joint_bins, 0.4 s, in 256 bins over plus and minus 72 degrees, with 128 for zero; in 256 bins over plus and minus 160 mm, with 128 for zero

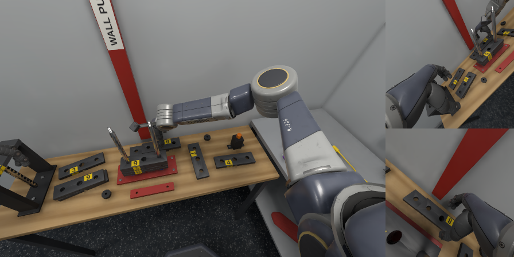R joints 8 91 -117 72 65 -45 75, 585 29 852, -6 7 -100, 99 16 -5, 68, tips 15 5 125, 24 88 125, 7 88 125, -10 40 66, -21 39 59. L joints 106 97 -74 115 106 -64 -4, 372 370 1053, 0 -1 -100, -97 26 0, 67, tips 15 -5 124, 24 -88 126, 6 -88 125, -9 -40 66, -22 -39 60. Torso joints 556. Base. Head -12 48. Camera 110 -15 1416, 66 -15 -74, -22 -98 0

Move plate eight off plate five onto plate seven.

128 119 127 127 105 129 157 182 128 128 128 128 128 128 128 128 128 128 128 128 128 128 128 128 128 128 128 128 128 128 180 128 128 128 128 128 128 128 128 128 128 128 128 128 128 128 128 128 128 128 128 128
